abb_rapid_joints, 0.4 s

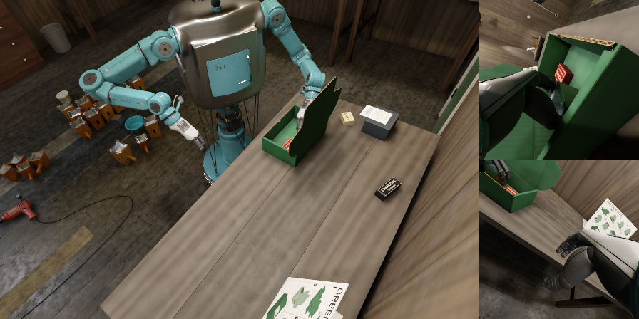R joints 17 80 -27 138 54 -50 34, 379 -257 932, -1 9 -100, 90 43 3, 62, tips 15 8 124, 21 86 125, 4 85 125. L joints 1 33 -6 121 50 -59 -53, 442 231 843, 43 7 -90, -41 90 -13, 72, tips 15 -4 125, 21 -91 126, 4 -92 125. Torso joints 310. Base. Camera 1182 -321 1804, -59 17 -79, 38 92 -9
T_ROB_R: MoveAbsJ [17.4,80.1,-27.3,138.2,54.4,-50.4,34.4], vmax, fine, tool0;
T_ROB_R: g_MoveTo 62.1;
T_ROB_R: Set_thumb [15.1,8.3,124.4];
T_ROB_R: Set_index [20.9,85.5,125.3];
T_ROB_R: Set_middle [3.8,85.3,125.3];
T_ROB_L: MoveAbsJ [1.2,33.1,-5.6,120.7,49.7,-59.4,-53.3], vmax, fine, tool0;
T_ROB_L: g_MoveTo 71.8;
T_ROB_L: Set_thumb [15.1,-4.4,124.8];
T_ROB_L: Set_index [20.9,-90.6,125.6];
T_ROB_L: Set_middle [4.0,-91.8,125.1];
Set_torso [309.9];
Set_base [0.0,0.0,0.0];

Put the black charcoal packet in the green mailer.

T_ROB_R: g_MoveTo 62.6;
T_ROB_R: Set_thumb [15.1,8.0,124.4];
T_ROB_R: Set_index [20.9,85.7,125.3];
T_ROB_R: Set_middle [3.8,85.1,125.3];
T_ROB_L: MoveAbsJ [2.7,34.3,-4.8,123.7,50.2,-62.6,-50.3], vmax, fine, tool0;
T_ROB_L: g_MoveTo 75.8;
T_ROB_L: Set_thumb [15.1,-0.8,124.7];
T_ROB_L: Set_index [20.9,-91.7,125.5];
T_ROB_L: Set_middle [4.1,-92.8,125.0];
